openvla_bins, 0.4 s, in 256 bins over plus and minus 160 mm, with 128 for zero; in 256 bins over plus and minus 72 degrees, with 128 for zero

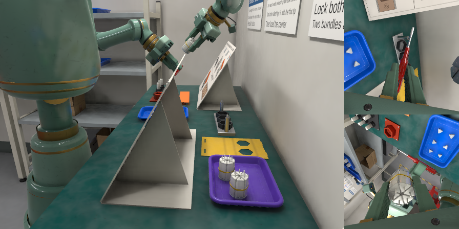R 69 -263 964, -56 51 65, 23 85 -48, 36. L 20 -178 1001, 72 69 10, 56 -50 -66, 12. Base. Camera 360, -1 -94 -33

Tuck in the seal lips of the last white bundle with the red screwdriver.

112 143 151 127 130 131 0 128 128 128 128 128 128 0 128 128 128
